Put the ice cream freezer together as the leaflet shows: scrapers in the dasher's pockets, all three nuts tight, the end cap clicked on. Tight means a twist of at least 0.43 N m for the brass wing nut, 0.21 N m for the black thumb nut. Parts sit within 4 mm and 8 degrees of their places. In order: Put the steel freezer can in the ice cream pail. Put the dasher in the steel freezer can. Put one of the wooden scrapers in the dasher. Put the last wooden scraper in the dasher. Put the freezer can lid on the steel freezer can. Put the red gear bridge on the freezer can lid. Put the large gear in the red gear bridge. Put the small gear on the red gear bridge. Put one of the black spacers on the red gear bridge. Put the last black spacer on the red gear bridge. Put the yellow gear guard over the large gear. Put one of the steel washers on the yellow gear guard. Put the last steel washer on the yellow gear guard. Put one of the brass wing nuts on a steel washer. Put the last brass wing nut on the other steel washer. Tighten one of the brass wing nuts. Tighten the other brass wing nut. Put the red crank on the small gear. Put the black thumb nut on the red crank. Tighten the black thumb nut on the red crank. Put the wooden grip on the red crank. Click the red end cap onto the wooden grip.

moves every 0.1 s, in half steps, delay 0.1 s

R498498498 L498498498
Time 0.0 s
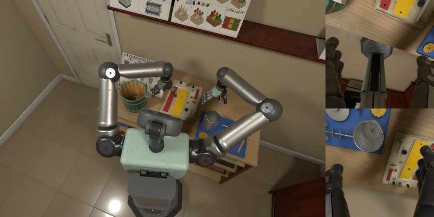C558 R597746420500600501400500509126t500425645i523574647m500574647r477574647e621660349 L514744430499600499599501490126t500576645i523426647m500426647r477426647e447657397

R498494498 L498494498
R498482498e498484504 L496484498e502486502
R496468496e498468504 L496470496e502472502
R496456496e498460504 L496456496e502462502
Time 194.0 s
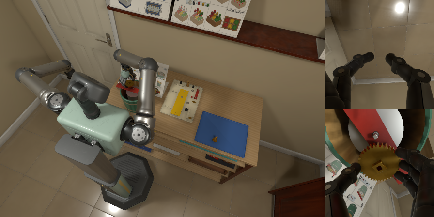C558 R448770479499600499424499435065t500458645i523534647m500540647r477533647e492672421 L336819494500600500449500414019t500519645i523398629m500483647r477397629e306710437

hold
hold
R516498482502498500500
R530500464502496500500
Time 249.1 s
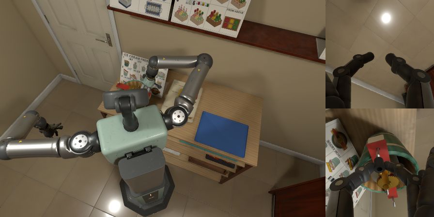C558 R485765459482598507448497414012t500483644i523587641m500513646r477578645e569680440 L316819387499600500517500401019t500519645i523398629m500483647r477397629e330709324

hold
R504500498
R504504498
R502506498
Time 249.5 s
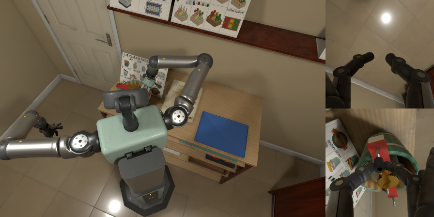C558 R485765459482598507448497414012t500483644i523587641m500513646r477578645e569680440 L316819387499600500517500401019t500519645i523398629m500483647r477397629e330709324

R502506498
R504498498
hold
R502500500
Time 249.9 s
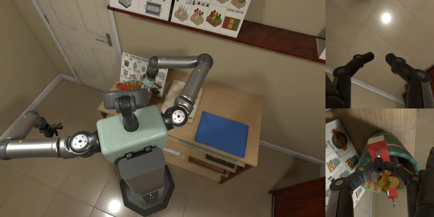C558 R485765458482598507448497414012t500483644i523587641m500513646r477578645e569680440 L316819387499600500517500401019t500519645i523398629m500483647r477397629e330709324

hold
hold
hold
R502498498
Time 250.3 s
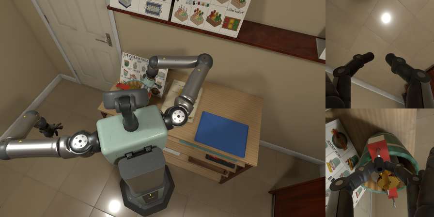C558 R485765459482598507448497414012t500483644i523587641m500513646r477578645e569680440 L316819387499600500517500401019t500519645i523398629m500483647r477397629e330709324

R502496498
R500494500
hold
R502500500
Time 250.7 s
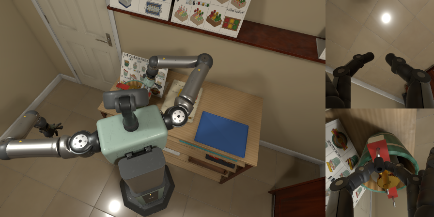C558 R485764459482598507448497414012t500483644i523587641m500513646r477578645e569680440 L316819387499600500517500401019t500519645i523398629m500483647r477397629e330709324

R502504500
R504506498
R504508498
R504508498
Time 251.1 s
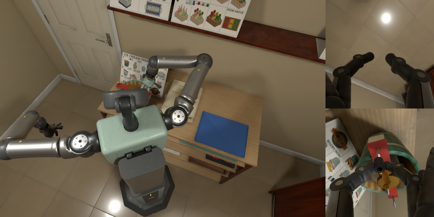C558 R485765459482598507448497414012t500483644i523587641m500513646r477578645e569680440 L316819387499600500517500401019t500519645i523398629m500483647r477397629e330709324

hold
hold
R504502498
R504516498
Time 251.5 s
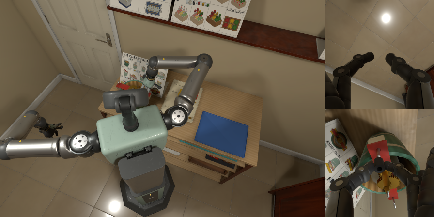C558 R485766459482598507448497414012t500483644i523587641m500513646r477578645e569681440 L316819387500600500517500401019t500519645i523398629m500483647r477397629e330709324

R504532498
R504540498
R504538496t500506498m500490496
R504530496t500502499m500497499
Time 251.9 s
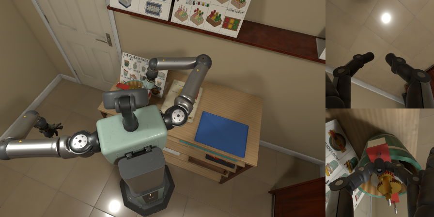C558 R484772459482598507448497414011t500483644i523587641m500512646r477578645e568684442 L316819387500600500517500401019t500519645i523398629m500483647r477397629e330709324

Rt500499500i500501500m500501500
Rm500505502
Rt500496501m500505501
Rt500495501i500506496m500507501r500509495
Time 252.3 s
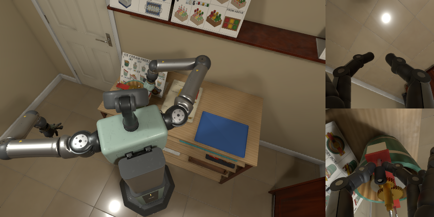C558 R485775459482598507448497414011t500484644i523587641m500512646r477578645e568685442 L316819387499600500517500401019t500519645i523398629m500483647r477397629e330709324

Rt500492501i500510493m500509501r500514492
Ri500510493r500517490
Rt500496500i500507494m500505500r500513491
Rt500498500i500505495r500511492
